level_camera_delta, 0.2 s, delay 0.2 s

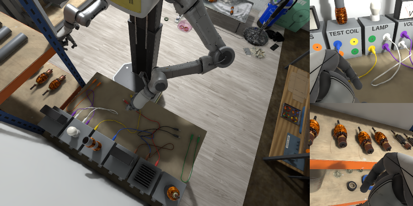R -509 873 756, 9 98 -19, -90 0 -44, 13, tips 16 30 122, 18 72 124, 7 47 80, -11 44 71. L -79 827 352, -46 86 25, 44 -2 90, 12, tips 16 -30 122, 18 -72 123, 7 -47 80, -11 -44 71. Base. Camera 1720, 7 92 39, 100 -8 0

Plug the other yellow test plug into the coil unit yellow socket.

R500500500500500500501t500499500i500500500m500500499r500500499 L538528524499545503501t500500500i500500500m500500500r500500500 B500500500
